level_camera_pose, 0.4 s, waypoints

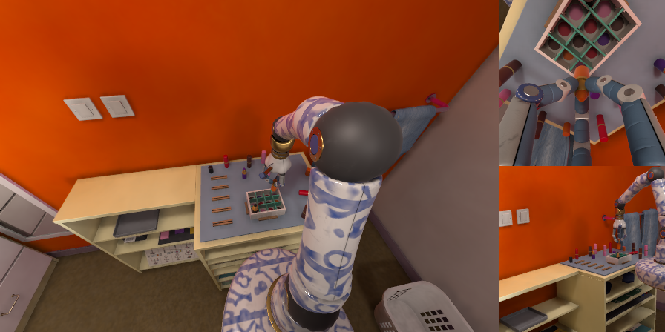R 100 568 451, -1 100 1, -34 -1 94, 11, tips 0 -13 146, 11 6 146, -13 8 146. Base. Camera 1551, 0 73 68, 100 0 0
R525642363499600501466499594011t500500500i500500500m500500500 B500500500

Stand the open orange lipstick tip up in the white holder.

R529645357500600500470500595000t500511495i486491491m514492492
